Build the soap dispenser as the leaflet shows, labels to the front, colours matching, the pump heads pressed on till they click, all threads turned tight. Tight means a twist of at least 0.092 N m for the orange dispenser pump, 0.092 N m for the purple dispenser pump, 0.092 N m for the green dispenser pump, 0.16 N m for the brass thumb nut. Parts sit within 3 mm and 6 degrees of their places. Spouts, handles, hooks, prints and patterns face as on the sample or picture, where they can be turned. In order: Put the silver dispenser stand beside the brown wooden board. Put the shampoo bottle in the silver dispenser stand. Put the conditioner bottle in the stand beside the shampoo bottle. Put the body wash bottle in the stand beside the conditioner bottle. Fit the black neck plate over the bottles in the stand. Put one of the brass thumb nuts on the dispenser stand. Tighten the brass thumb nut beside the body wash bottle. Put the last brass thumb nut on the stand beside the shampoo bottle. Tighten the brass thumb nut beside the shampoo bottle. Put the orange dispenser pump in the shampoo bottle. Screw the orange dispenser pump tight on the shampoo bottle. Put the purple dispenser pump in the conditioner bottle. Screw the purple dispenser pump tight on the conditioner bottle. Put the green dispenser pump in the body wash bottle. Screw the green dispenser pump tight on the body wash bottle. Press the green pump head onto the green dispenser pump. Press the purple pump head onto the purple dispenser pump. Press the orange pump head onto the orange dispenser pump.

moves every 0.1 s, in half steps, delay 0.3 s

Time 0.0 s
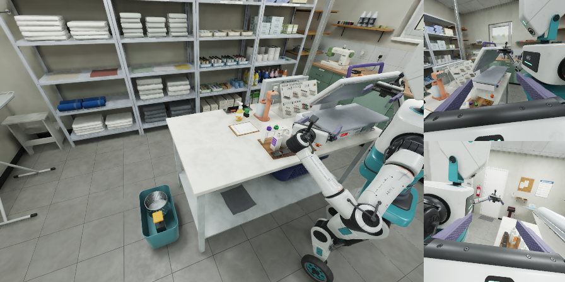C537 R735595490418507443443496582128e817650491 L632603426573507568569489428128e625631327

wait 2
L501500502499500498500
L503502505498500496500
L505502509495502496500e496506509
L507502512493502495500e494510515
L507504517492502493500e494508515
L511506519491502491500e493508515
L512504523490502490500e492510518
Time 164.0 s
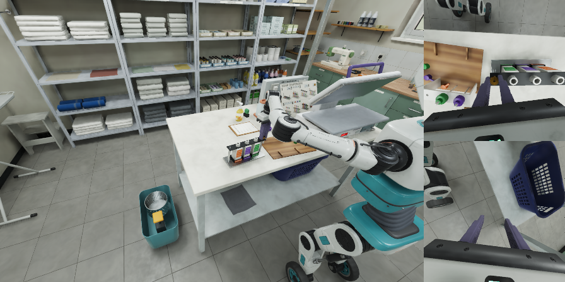C537 R777722454483593533517469594059e800658357 L582658468500600500414500448023e575592394

L500500500500502500511
hold
hold
hold
hold
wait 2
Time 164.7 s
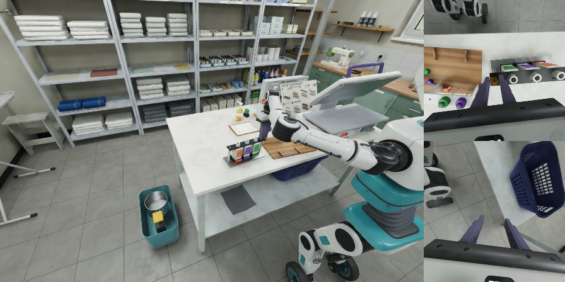C537 R777722454483593533517469594059e800658357 L582658468500600500413500451034e575592394

hold
L500490500
L505478502500498500506
L521468505500486500500
L539466508500470500500
L563472516500450500500e514476522
L584480520500434500500
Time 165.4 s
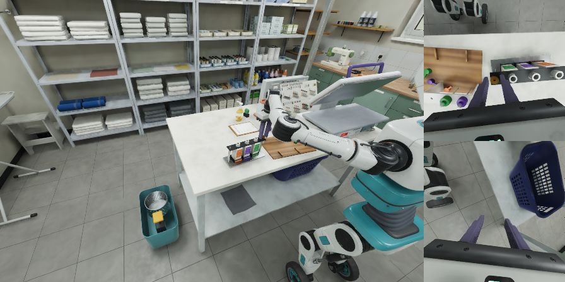C537 R777722454483593533517469594059e800658357 L584654469500600500415500447034e575591394

L598486524500424500500
L605488525500420500500
L607490524500418500500
L605494525500418500500
L600504525501418497500e544482551
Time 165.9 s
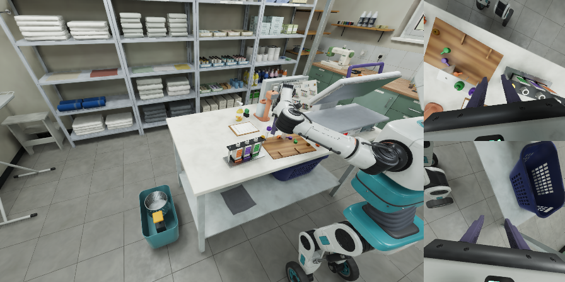C537 R777722454483593533517469594059e800658357 L608649474500600500462500408040e581585404

L599516523501416497500
L597530522502416499500
L594544522500418500500
L592550523500418500500
L594550522502418499500
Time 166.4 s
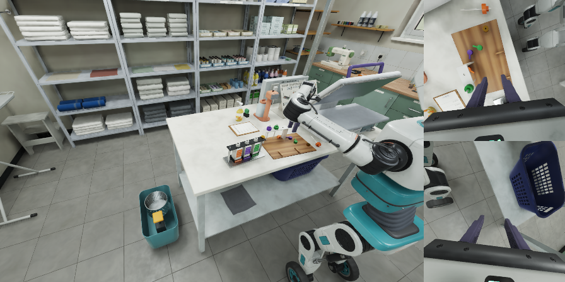C537 R777722454483593533517469594059e800658357 L634650480500600500532500405040e594582419

L592548523502418499500
L589550522502420499500
L577550520502428499500e562514534
L560548513502442499500
L536540508502462499500
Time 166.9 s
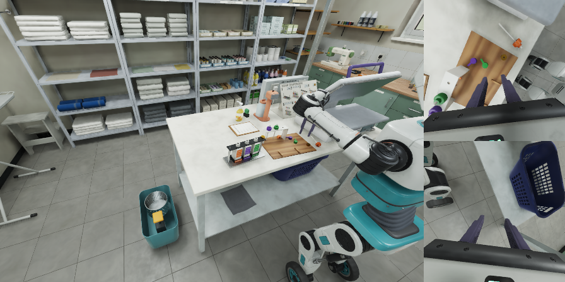C537 R777722454483593533517469594059e800658357 L659664486499600499590500456040e612586433

L516530505502478499500
L506516503
hold
L499500498500500500500
hold
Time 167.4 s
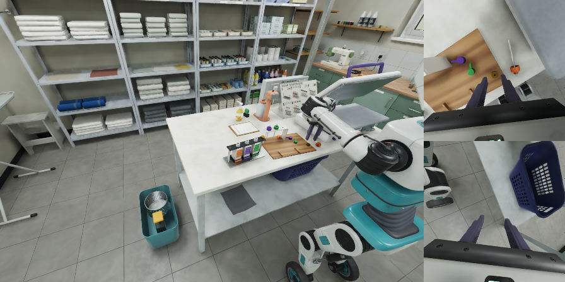C537 R777722454483593533517469594059e800658357 L671675489500600500600500495040e620590437

L498500501
L498508501
L499518498
L499526498
L500532500
L500532500
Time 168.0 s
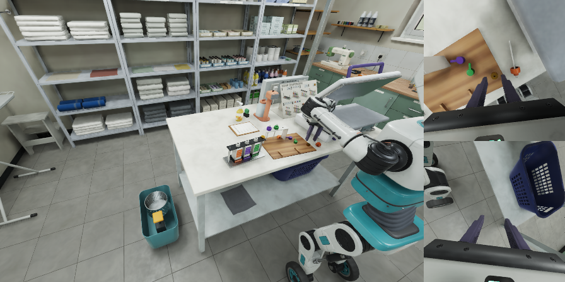C537 R777722454483593533517469594059e800658357 L671676489500600500600500495040e620591437

L500530500
L501524502
L500518500
hold
L500502500
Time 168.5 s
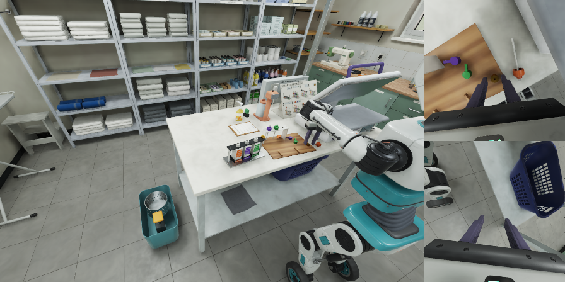C537 R777722454483593533517469594059e800658357 L671685489500600500600500495040e621595438

hold
L500500500500500500460
hold
L500500500
hold
hold
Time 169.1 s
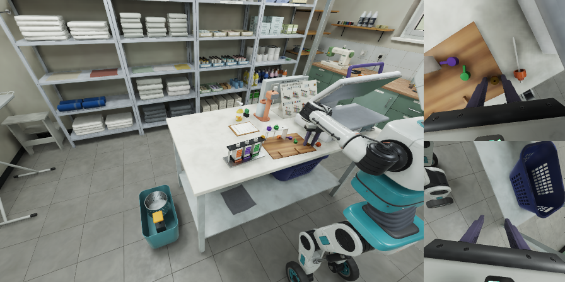C537 R777722454483593533517469594059e800658357 L671686489500600500600500495040e621596438

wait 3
L500488500
L496474497
L480462493
L460456485500498500500
L437452477499496498500
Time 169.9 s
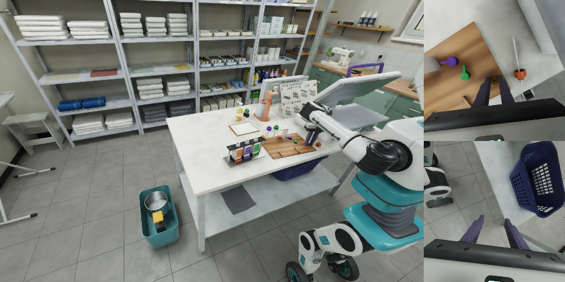C537 R777722454483593533517470594059e800658357 L671684489500600500600500495023e620594437

L419454469497496499500
L407456464498494501500
L403458464
L402458462498496501500e431474437
L402458462498494501500e437478434
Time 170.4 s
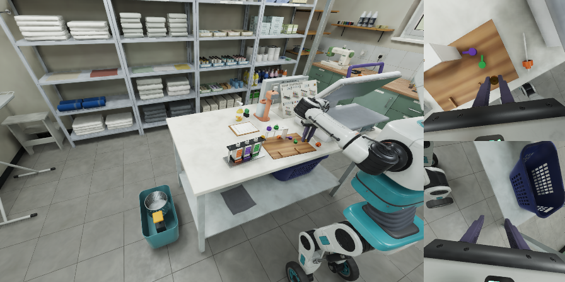C537 R777722454483593533517469594059e800658357 L655672483500600500600500498023e603586427

L403458464498494501500e442484431
L403458464498494501500e449486432
L402458462498494501500
L402458462
L402462462500496500500
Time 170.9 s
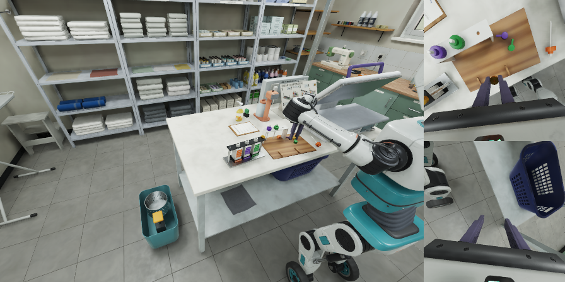C537 R777722454483593533517469594059e800658357 L628660473500600501600500503023e585581408

L400468463500494500500
L397478463498494501500
L397488463499494503500e478508444
L397496461499494503500e482510446
L394498460e484516450
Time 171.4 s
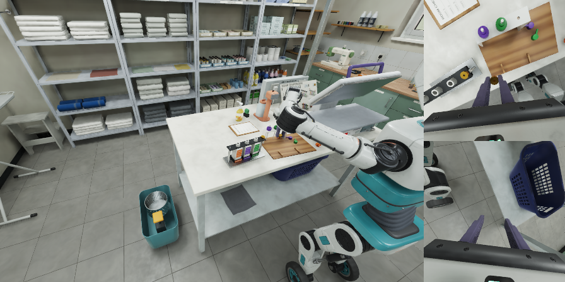C537 R777722454483593533517469594059e800658357 L597650461501600500600499508023e575583389

L394500460500496500500e487518455
L395500462500494500500
L395500462499494503500
L395500462499494503500
L395500462499494503500
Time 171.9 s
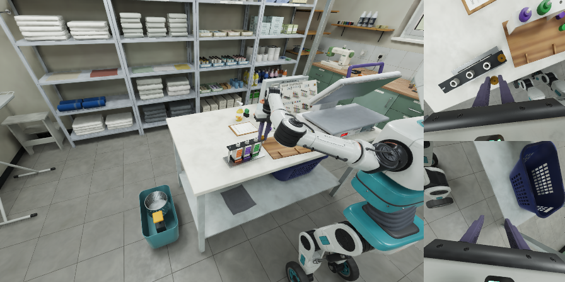C537 R777722454483593533517469594059e800658357 L570649451501600501599499513023e571587375

L397502463
L408506469501496502500
L422510479500496500500
L447512490499496503500
L471514502
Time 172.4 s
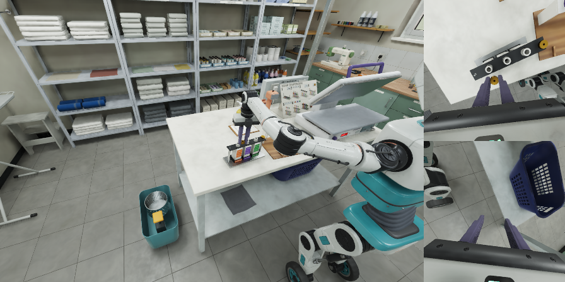C537 R777722454483593533517469594059e800658357 L541649441501600500599499517023e570590371

L489508504
hold
L500500500
hold
L501500502
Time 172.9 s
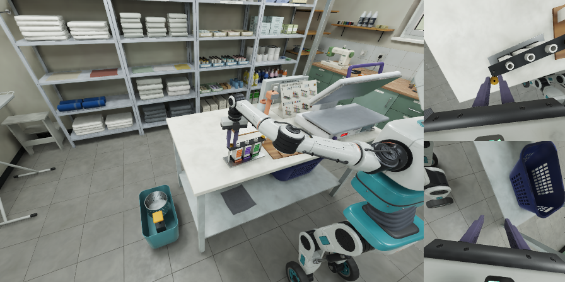C537 R777722454483593533517469594059e800658357 L531652439499600500598500519023e570590374

L499502507e501494511
L499504514e503490519
L498506517
L498508517
L499510510
L498510505
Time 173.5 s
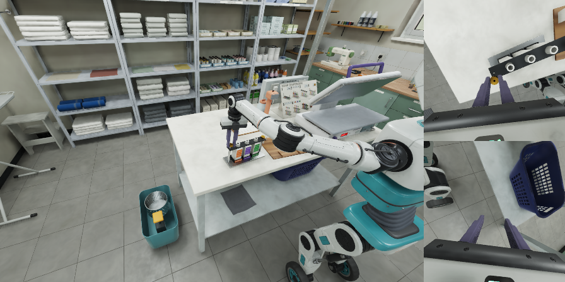C537 R777722454483593533517469594059e800658357 L531653441500600500598500519023e571589377

L499510503
L500510500
L500512500
L500512500
L500508500
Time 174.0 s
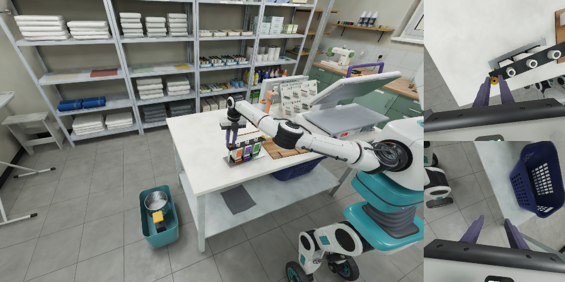C537 R777722454483593533517469594059e800658357 L530656443499600500598500519023e571590379

hold
hold
L500502500500544500508
L500502500499588498500
L500502500499600498500
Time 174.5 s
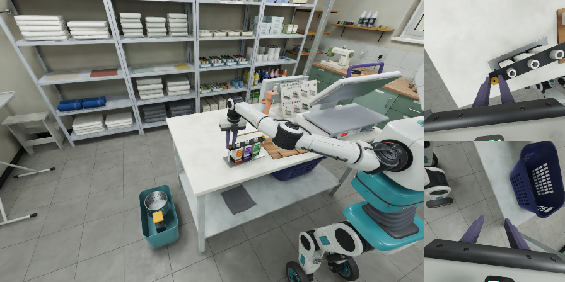C537 R777722454483593533517469594059e800658357 L530657443500600500598500520023e571590379

L500502500500602500500
L500502500500602500500
L500502500500602500500
L500502500500602500500e499496503
L500502500500602500500
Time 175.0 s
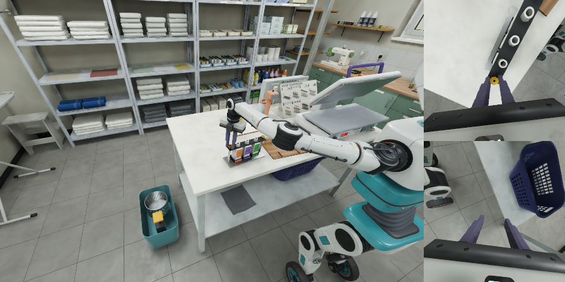C537 R777722454483593533517469594059e800658357 L530657443500600500568500427023e571592379

L500502500500600500500
L500502500500600500500
L502502499500602500500
L502502499500596500500
L502502499500558500500
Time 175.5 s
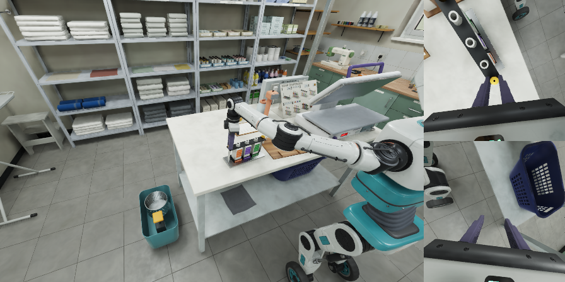C537 R777722454483593533517469594059e800658357 L530657443500600501478501402023e571592379

L502502499499520498500
hold
hold
L500500500500500500500
hold
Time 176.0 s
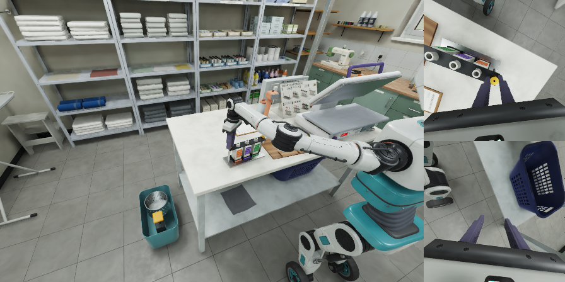C537 R777722454483593533517469594059e800658357 L530657443500600501444501417023e571592379

hold
hold
L500500500500500500511
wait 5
L500500500500496500500
L500502500500462500500
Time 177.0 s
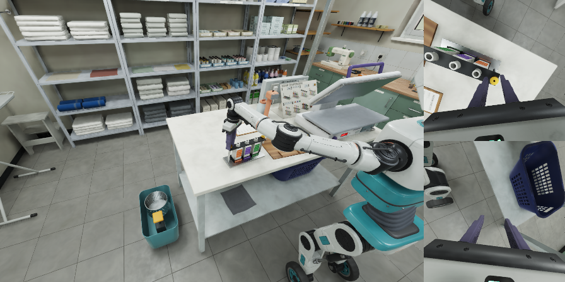C537 R777722454483593533517469594059e800658357 L530657443500600500444501417034e571592379

L500502500500420500500
L500502500500398500500
L502500499500394500500
L502500499499394498500
L500500500499394498500
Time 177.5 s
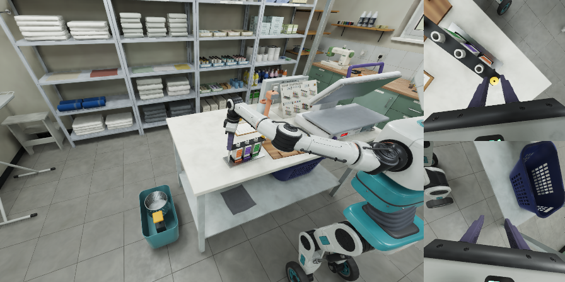C537 R777722454483593533517469594059e800658357 L530658443500600500492500400034e570592379

L500500500500394500500e499494503
L500500500500394500500
L500500500500394500500
L500500500500394500500
L498500501500394500500
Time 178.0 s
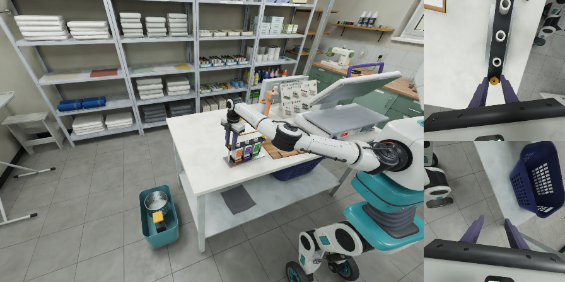C537 R777722454483593533517469594059e800658357 L530658443501600500586500450034e571592379

L500500500500394500500
L500500500498394501500e503492501
L500500500498394501500
L501498502500394500500
L499500498500394500500
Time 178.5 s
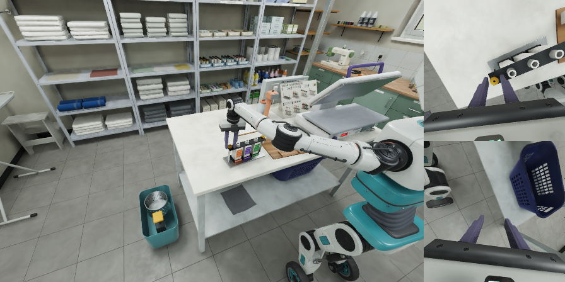C537 R777722454483593533517469594059e800658357 L530658443500600500592500538034e571592380

L499502498500392500500
L500500500500394500500
L500500500500394500500
L500500500500394500500e500492500
L500500500500394500500
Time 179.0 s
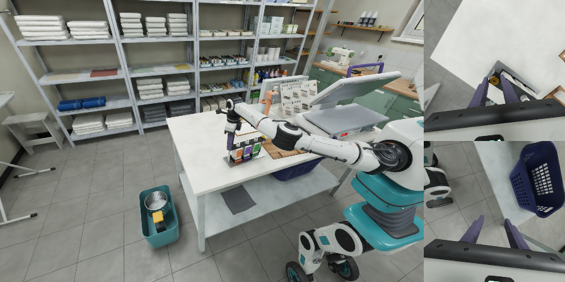C537 R777722454483593533517469594059e800658357 L530658443500600500516500599034e571592379

L500500500498394501500
L500500500500394500500
L501500502500394500500
L500500500500394500500
L500500500500396500500
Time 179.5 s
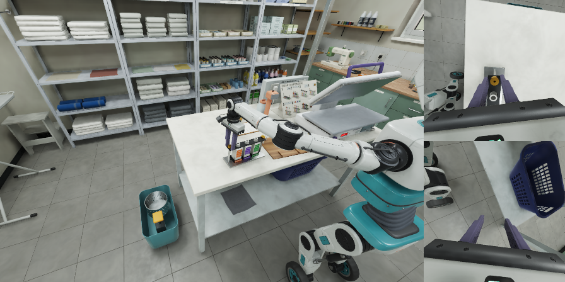C537 R777722454483593533517470594059e800658357 L530658443500600500424500565034e571591379

L499500498500430500500
L500500500499474498500
hold
L500500500500500500487
hold
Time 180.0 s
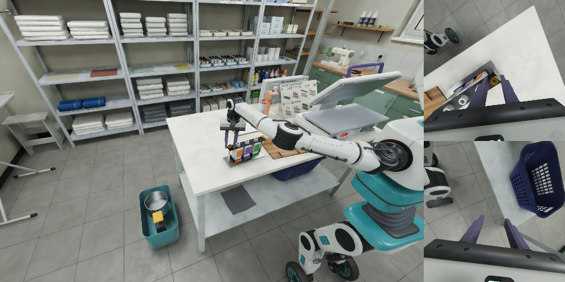C537 R777722454483593533517469594059e800658357 L530658443500600500400500498034e571591380

hold
hold
hold
L500500500
L500500500500504500500
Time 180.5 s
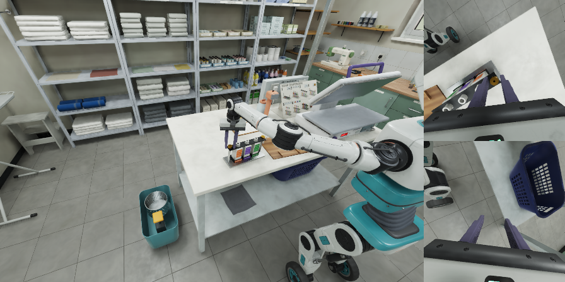C537 R777722454483593533517469594059e800658357 L530658443500600500400500498023e571591380

L500500500500538500497e501494502
L500500500500580500500
L500500500500600500500
L500500500500604500500
L500500500500606500500
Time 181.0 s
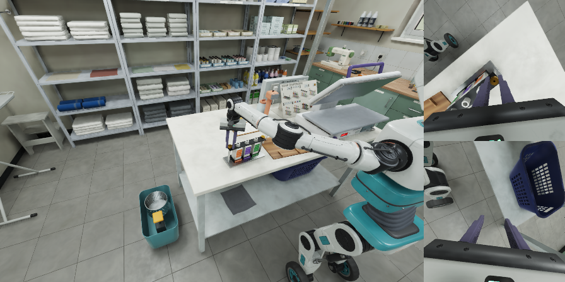C537 R777722454483593533517469594059e800658357 L530658443500600500407500538023e571590380

L500500500500606500500
L500500500500606500500
L500500500500606500500e501498497
L500500500500606500500
L500500500500606500500
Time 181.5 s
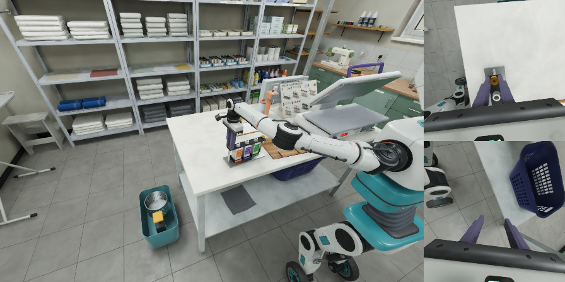C537 R777722454483593533517469594059e800658357 L530658443500600500473500596023e571591380

L500500500500606500500
L500500500502606499500
L500500500500606500500
L500500500500606500500e502496499
L500500500500606500500
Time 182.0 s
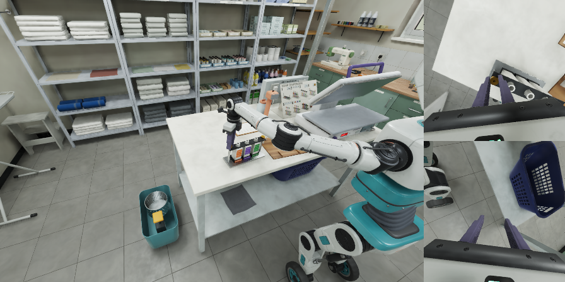C537 R777722454483593533517470594059e800658357 L530658443500600500568500573023e571592379

L500500500500606500500
L500500500500606500500
L500500500500606500500
L500500500500606500500
L500500500500606500500
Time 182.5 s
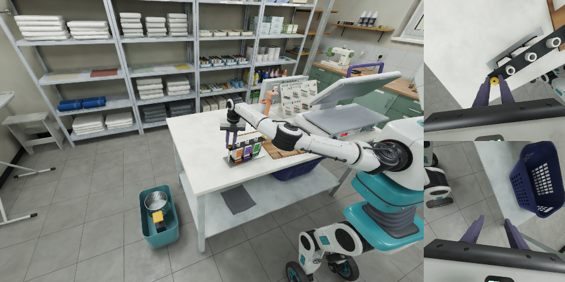C537 R777722454483593533517469594059e800658357 L530658443500600500598500480023e571592379

L500500500500606500500e502494499
L500500500500606500500
L500500500500606500500
L500500500500606500500
L500500500500606500500
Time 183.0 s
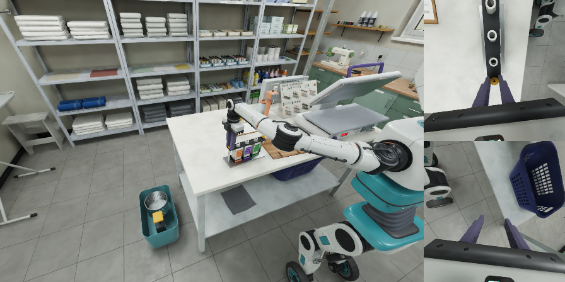C537 R777722454483593533517469594059e800658357 L530658443500600500525500403023e571592379

L500500500500602500500
L500500500500570500500
L500500500500528500500
hold
hold
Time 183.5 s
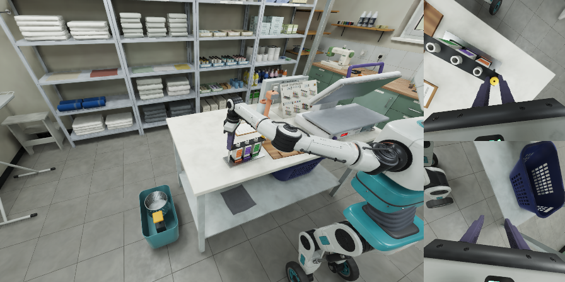C537 R777722454483593533517469594059e800658357 L530658443500600500448500415023e570593379

L500500500500498500511
hold
hold
hold
hold
hold
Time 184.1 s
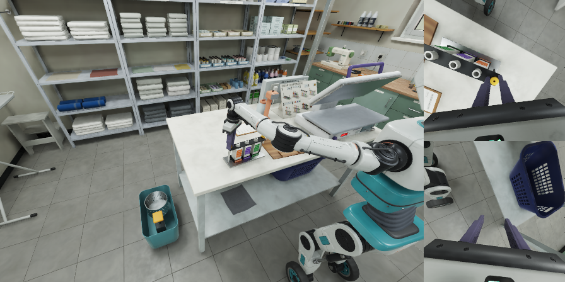C537 R777722454483593533517469594059e800658357 L530658443500600500446500416025e570593379

L500500500500484500500
L500500500500442500500
L500500500500408500500
L500500500500396500500e500494500
L500500500500394500500
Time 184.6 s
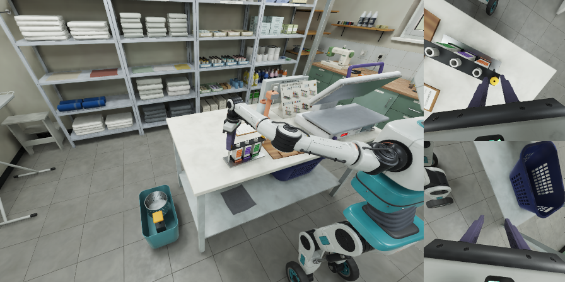C537 R777722454483593533517469594059e800658357 L530658443500600500464500407034e570593379

L500500500500394500500
L500502500500394500500
L500500500500394500500
L500500500500394500500e501492502
L500500500500394500500
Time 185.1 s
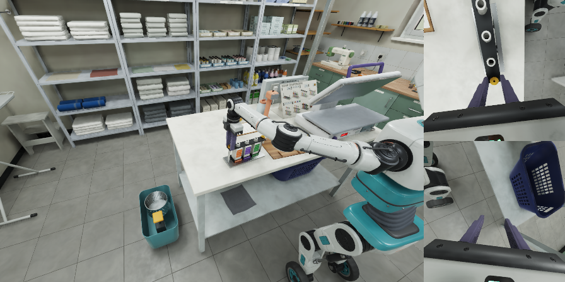C537 R777722454483593533517470594059e800658357 L530658443500600500560500420034e570593379

L500498500500394500500
L500500500500394500500
L500500500500394500500
L500500500500394500500
L499500498500394500500
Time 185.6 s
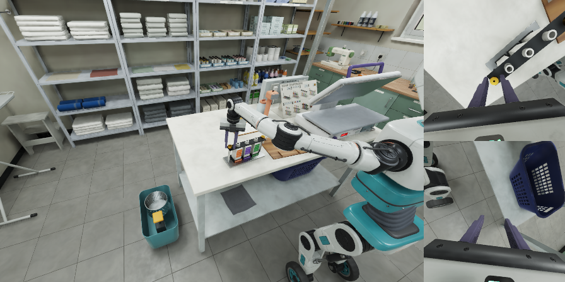C537 R777722454483593533517469594059e800658357 L530658443500600500600500510034e571592380

L499500498500394500500
L500500500500396500500e500494500
L501500502500396500500
L501500502500394500500
L500500500498394501500
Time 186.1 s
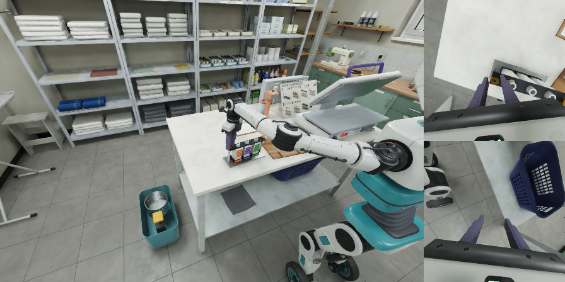C537 R777722454483593533517469594059e800658357 L530658443501600500544500590034e571591379

L499500498498394501500
L500500500500394500500
L500500500500394500500e501494502
L500500500500394500500
L500498500500394500500
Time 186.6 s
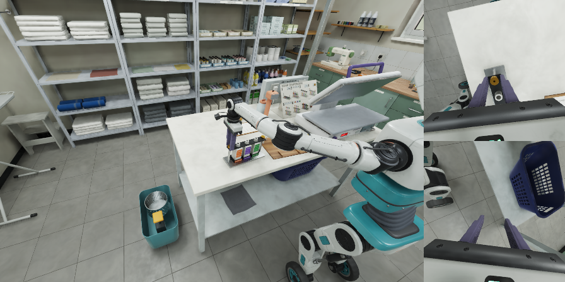C537 R777722454483593533517469594059e800658357 L530658443500600500447500585034e571591379

L500500500500394500500
L500500500500412500500
L500500500500454500500
L500500500500486500500
hold
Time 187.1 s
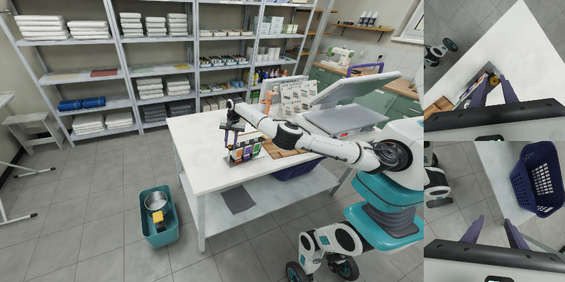C537 R777722454483593533517469594059e800658357 L530658443500600500400500504034e571591379

L500502500500502500487
hold
hold
hold
L500500500500516500500
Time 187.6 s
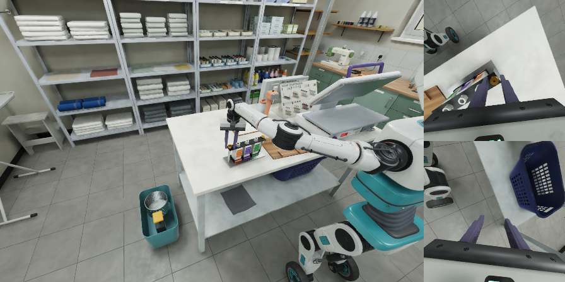C537 R777722454483593533517469594059e800658357 L530658443500600500400500499028e571591379

L500500500500558500500
L500500500500592500500e501494502
L500500500500604500500
L500500500500606500500
L500500500500606500500
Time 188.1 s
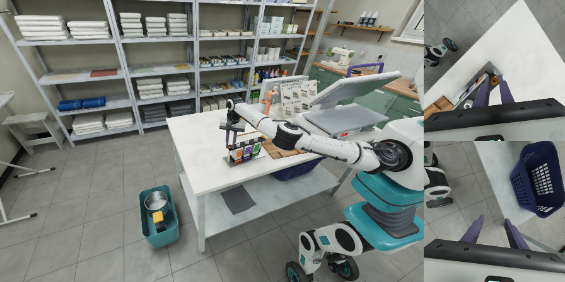C537 R777722454483593533517469594059e800658357 L530658443500600500407500538023e571590379

L500500500500606500500
L500500500500606500500
L500500500500606500500
L500500500500606500500
L500500500500606500500e500498500
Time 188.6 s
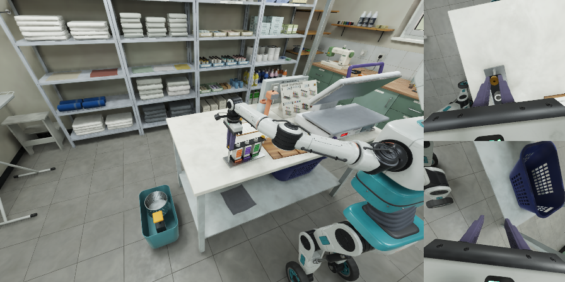C537 R777722454483593533517469594059e800658357 L530658443500600500494500600023e571591379

L500500500500606500500
L500500500500606500500
L500500500500606500500
L500500500500606500500
L500500500500606500500
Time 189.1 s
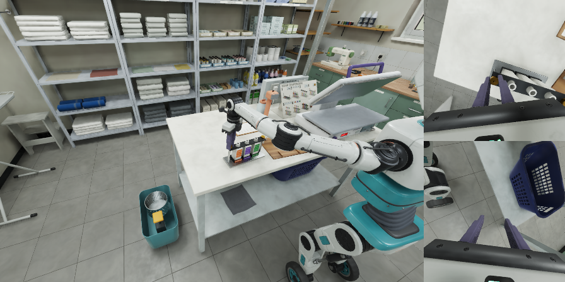C537 R777722454483593533517469594059e800658357 L530658443500600500575500566023e571592379

L500500500500606500500e502494499
L500500500500606500500
L500500500500606500500
L500500500499606498500
L500500500500606500500
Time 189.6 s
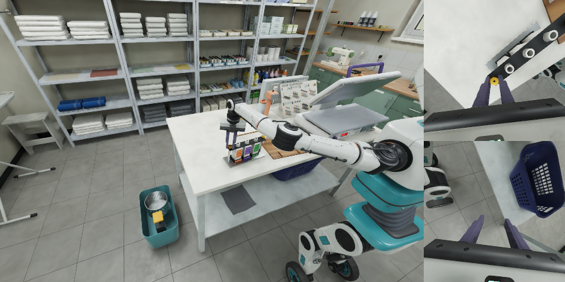C537 R777722454483593533517469594059e800658357 L530658443500600500595500470023e571592379

L500500500500606500500
L500500500500606500500
L500500500500606500500
L500500500500606500500
L500500500500606500500e502492499
